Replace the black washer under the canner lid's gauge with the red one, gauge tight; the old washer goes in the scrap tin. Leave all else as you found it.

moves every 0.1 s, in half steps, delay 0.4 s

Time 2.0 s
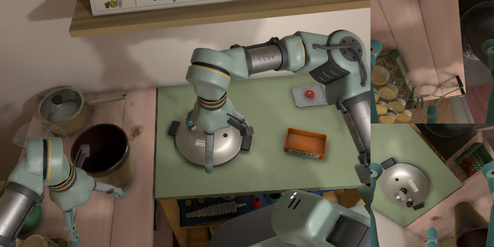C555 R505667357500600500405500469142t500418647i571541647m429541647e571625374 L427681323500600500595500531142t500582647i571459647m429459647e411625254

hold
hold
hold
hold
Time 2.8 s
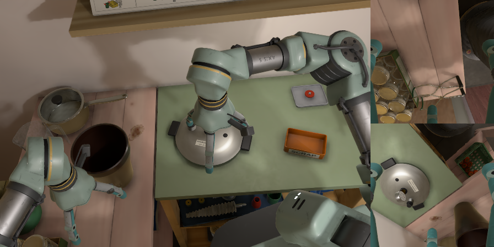C555 R504668357500600500405500469142t500418647i571541647m429541647e570625374 L426681323500600500595500531142t500582647i571459647m429459647e411625254

L497496493502498501500
L489496491504496500500
L486496489506496501500
L481496486507494500500e497512475
L477498484507494500500e498514473
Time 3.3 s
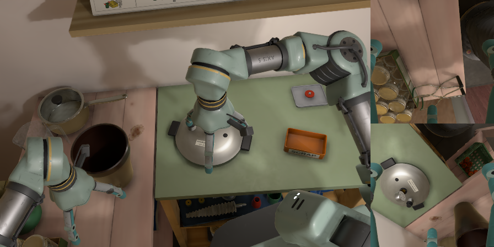C555 R504668357500600500405500469142t500418647i571541647m429541647e570625374 L426681323500600500595500531142t500582647i571459647m429459647e411625254

L474500481509492501500e497518467
L472502480510492499500e496524465
L470502479512492500500e494530461
L468506480513492498500e494536461
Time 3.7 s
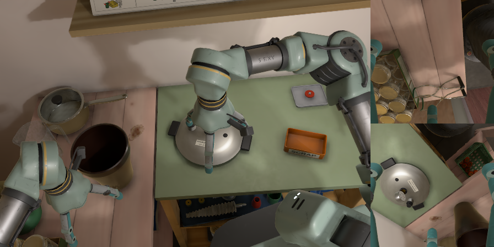C555 R504668357500600500405500469142t500418647i571541647m429541647e570625374 L424681321500600503594499533142t500582647i571459647m429459647e410628250

L468508480513492498500e491542461
L469512481513492498500e490548463
L470514484514494497500e491550466
L474518489514496497500
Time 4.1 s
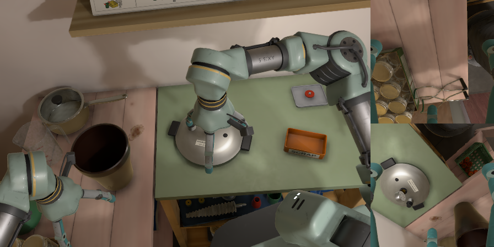C555 R504668357500600500405500469142t500418647i571541647m429541647e570625374 L420681319500600507593497536142t500582647i571459647m429459647e410631246

L475522494517498496500
L479524499517498496500
L484528507517500496500
L489528514515502498500e485570498
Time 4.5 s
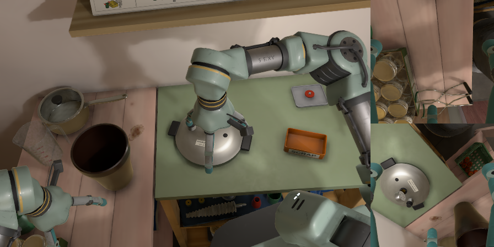C555 R504668357500600500405500469142t500418647i571541647m429541647e570625374 L415683317501599514592493540142t500582647i571459647m429459647e408638239

L495528523515506498500e485568509
L501526533515508498500e482572522
L505524541517510499500e480572528
L510518549516514501500
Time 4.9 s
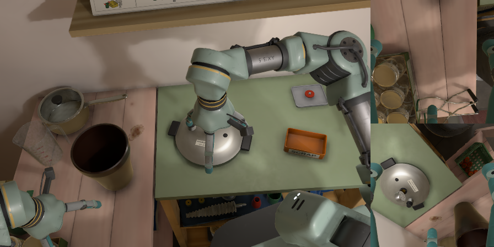C555 R504668357500600500405500469142t500418647i571541647m429541647e570625374 L411687317503597523591487540142t500582647i571459647m429459647e407648235

L517514556515516502500
L522508559514516504500e484554556
Re497500501 L528504553510516504500e485540559
Re497502501 L531500541502514504500e488524556
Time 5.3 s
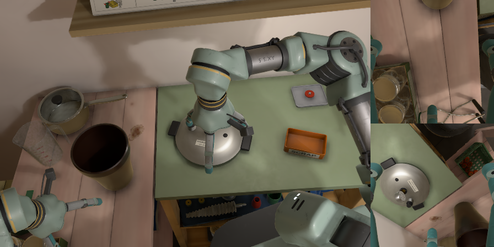C555 R504668357500600500405500469142t500418647i571541647m429541647e570625374 L410692322506595531592483535142t500582647i571459647m429459647e404660238

L534496526494512501500e490514555
Re498502499 L535494512488508500500e492502551
L535492501485506498500e495496546
Re497500498 L534490495482504498500e495488542
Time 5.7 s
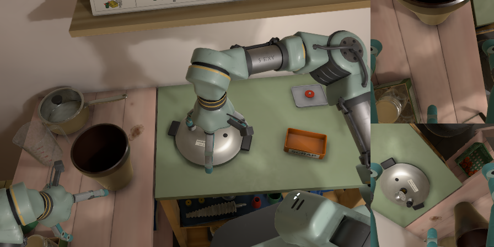C555 R504668357500600500405500469142t500418647i571541647m429541647e570625374 L412694330507593537595482527142t500582647i571459647m429459647e402666244

L532486490481502500500e497484538
L531482488480502502500e499480539
L527480486480502502500e499474535
L525478487482500503500e499474535
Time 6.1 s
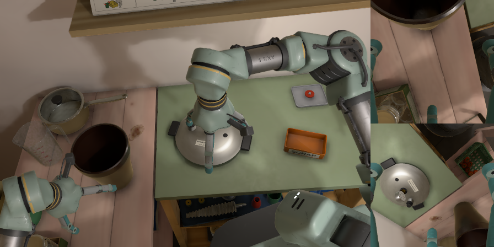C555 R504668357500600500405500469142t500418647i571541647m429541647e570625374 L417694333509594533596483523142t500582647i571459647m429459647e401668251

L521476485482500503500e501468529
L519474484482498506500e501470529
L518474483482498506500e501468524
L515474483484498507500e502468523
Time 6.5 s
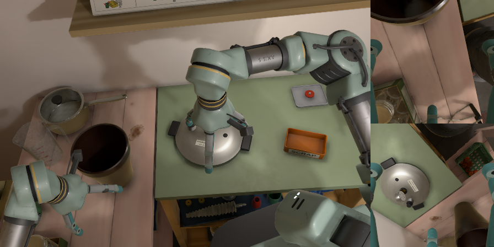C555 R504668357500600500405500469142t500418647i571541647m429541647e570625374 L421692332509597523596485523142t500582647i571459647m429459647e400665257

L513474482487498506500e504466517
L511474483487496506500e504464512
L509474482489496507500
L509476482489494507500
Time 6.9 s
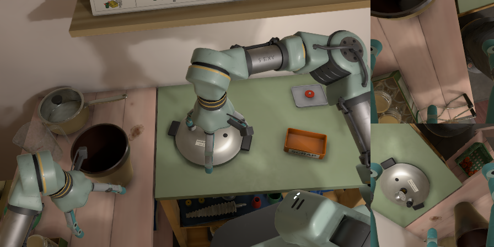C555 R504668357500600500405500469142t500418647i571541647m429541647e570625374 L424689329507599514596489525142t500582647i571459647m429459647e400660261

L508476484490496505500
L507480485492496505500e505476508
L506482487493496503500e504478505
L505484489495496504500e503480502
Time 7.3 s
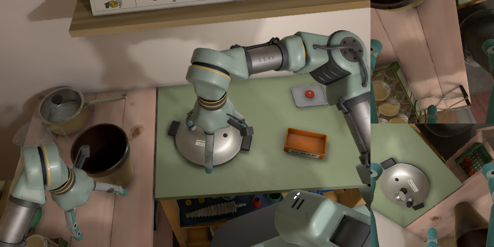C555 R504668357500600500405500469142t500418647i571541647m429541647e570625374 L425685326504600506596495527142t500582647i571459647m429459647e401654263

L505486492e503484502
L504490493496498502500
hold
hold
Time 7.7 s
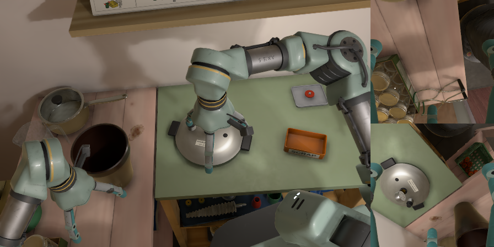C555 R504668357500600500405500469142t500418647i571541647m429541647e570625374 L426683324501600502596498529142t500582647i571459647m429459647e401651263

hold
hold
hold
L504496498
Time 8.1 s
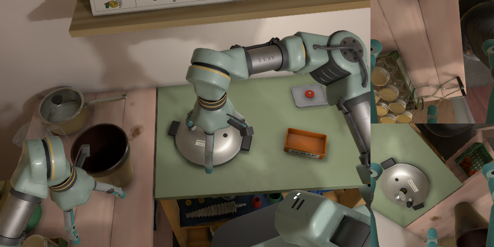C555 R504668357500600500405500469142t500418647i571541647m429541647e570625374 L426682323500600500595500530142t500582647i571459647m429459647e402650263

L505494496
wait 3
L503496499
hold
hold
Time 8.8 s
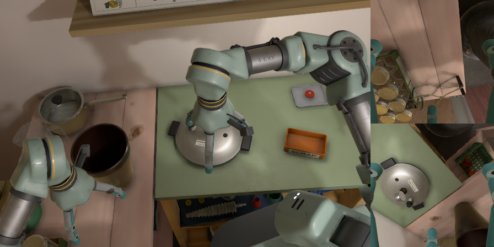C555 R504668357500600500405500469142t500418647i571541647m429541647e570625374 L426681323500600500595500531142t500582647i571459647m429459647e402649263

hold
Re506480490
Re512460481
Re516444470
Re515438465
Re513442464 L504498498
hold
